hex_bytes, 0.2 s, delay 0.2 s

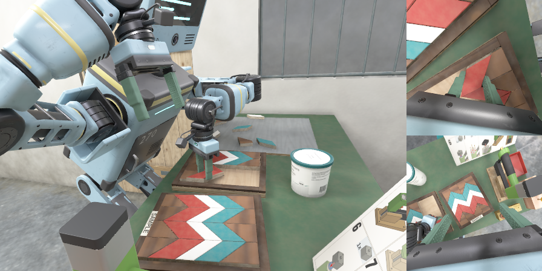R -87 113 453, 26 94 -21, -43 -8 -90, 110. L -23 397 690, -1 100 0, -52 -1 85, 40. Base. Camera 444, -3 36 93, 100 7 0

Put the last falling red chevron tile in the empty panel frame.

8008008008008008000008018027E4800800800801800800800
